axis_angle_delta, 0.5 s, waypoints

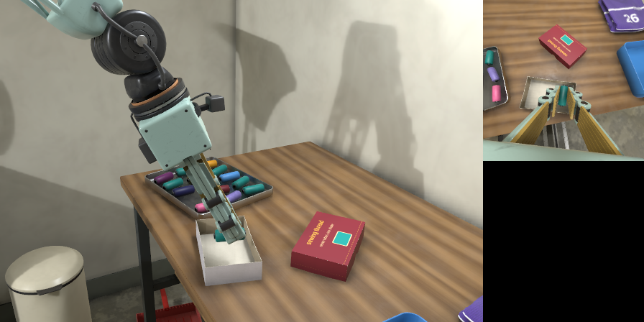R 1036 -93 93, 41 -13 -90, -29 -96 1, 21. Base. Camera 747 -680 484, 43 82 -38, 89 -46 1

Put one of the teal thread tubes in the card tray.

position: -0.1 0.1 -5.5; rotation: 0.91 -0.41 -0.01 0.5; gripper: 1.8
base: 0.0 0.0 0.0
